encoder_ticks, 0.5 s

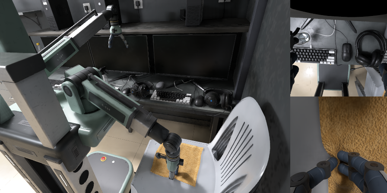R joints 100 66 59 5 -67 -101, -4 -602 676, 9 0 -100, 100 -1 9, 0, tips 0 -10 147, 12 6 148, -12 6 148. L joints -20 111 248 0 -111 110, 634 -43 1112, 0 0 -100, 0 -100 0, 126, tips 0 75 145, 12 -74 147, -12 -74 147. Torso joints 603. Camera -469 -697 1433, 77 34 -54, 34 -93 -9
3185,2801,59,2110,1286,895,0,0,-10,147,12,6,148,-12,6,148,1820,3315,248,2048,782,3300,126,0,75,145,12,-74,147,-12,-74,147,603

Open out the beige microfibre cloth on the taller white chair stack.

3162,2820,51,2110,1269,920,0,0,9,137,12,-11,140,-12,-9,140,1820,3315,248,2048,781,3300,126,0,75,145,12,-74,147,-12,-74,147,603
